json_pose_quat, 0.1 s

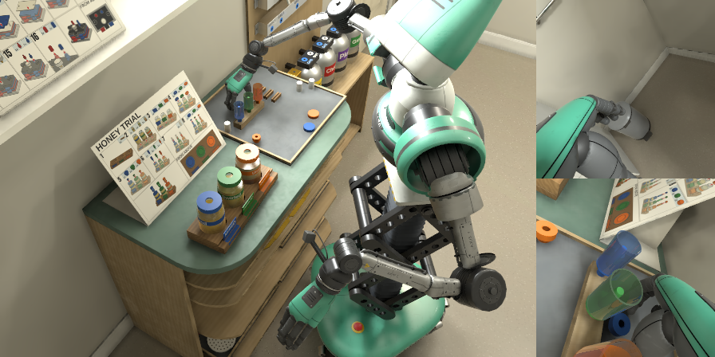R 488 -484 836, 1 0 -100, 79 61 0, 42, tips 15 18 125, 24 75 125, 6 75 125, -10 40 66, -21 39 60. L 351 454 970, -1 1 -100, -82 -57 0, 96, tips 15 12 123, 21 -106 124, 4 -106 125, -12 -107 122, -28 -104 102. Base. Camera 448 1001 2083, -3 -67 -74, -100 5 -1
{"right": {"position": [0.488, -0.484, 0.836], "rotation": [0.004, 0.441, 0.897, 0.000], "gripper": 0.042, "thumb": [0.015, 0.018, 0.125], "index": [0.024, 0.075, 0.125], "middle": [0.006, 0.075, 0.125], "ring": [-0.010, 0.040, 0.066], "little": [-0.021, 0.039, 0.060]}, "left": {"position": [0.351, 0.454, 0.970], "rotation": [0.005, -0.886, 0.463, 0.006], "gripper": 0.096, "thumb": [0.015, 0.012, 0.123], "index": [0.021, -0.106, 0.124], "middle": [0.004, -0.106, 0.125], "ring": [-0.012, -0.107, 0.122], "little": [-0.028, -0.104, 0.102]}, "base": [0.000, 0.000, 0.000]}

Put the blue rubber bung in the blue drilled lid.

{"right": {"position": [0.488, -0.483, 0.836], "gripper": 0.040, "thumb": [0.015, 0.022, 0.125], "index": [0.024, 0.073, 0.125], "middle": [0.006, 0.072, 0.125], "ring": [-0.010, 0.040, 0.067], "little": [-0.021, 0.039, 0.059]}, "left": {"position": [0.350, 0.454, 0.970]}}
